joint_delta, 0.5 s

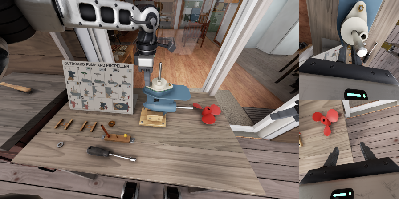R joints 136 103 -121 121 -98 88 19, 357 -439 232, 34 0 -94, 0 -100 0, 66. L joints 115 16 -109 82 -65 82 -29, 476 48 266, 0 0 -100, -100 0 0, 16. Torso joints 376. Base. Head 5 45. Camera 121 7 511, 71 6 -71, 9 -100 0

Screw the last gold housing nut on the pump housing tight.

R502499502500502503500500 L535489455505542471844500 T498 B500500500
